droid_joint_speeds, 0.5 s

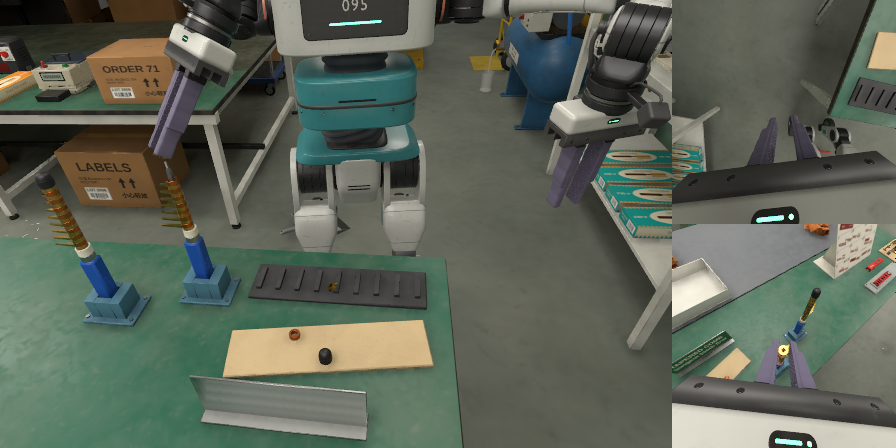R joints 137 40 -123 118 -91 95 122, 464 -301 313, 35 -50 -79, -82 -57 0, 18. L joints 96 58 -93 95 -82 96 -131, 457 324 177, -10 -3 -99, 21 -98 0, 26. Torso joints 363. Base. Camera 1028 -31 590, -79 -3 -62, 1 100 -6

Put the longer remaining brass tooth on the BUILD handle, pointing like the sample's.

[-0.03, 0.01, -0.02, 0.01, -0.04, -0.02, 0.01, 0.87, 0.00, 0.00, 0.00, 0.00, 0.00, 0.00, 0.00, 0.80, 0.000, 0.000, 0.000, 0.000]
